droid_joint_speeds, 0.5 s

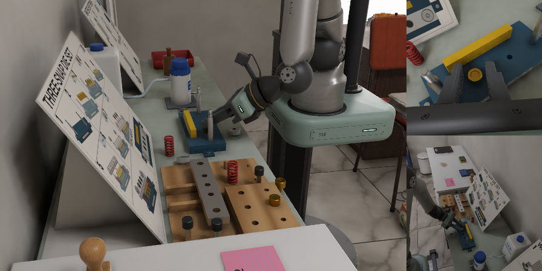R joints 45 20 11 141 -83 60 157, 210 -345 25, -42 -72 -55, -87 50 0, 28. Torso joints 406. Camera 1103 -512 421, -89 15 -43, 17 98 -1

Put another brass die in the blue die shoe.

[0.16, -0.55, -0.01, -0.44, 1.11, 0.05, -1.20, 0.74, 0.000]
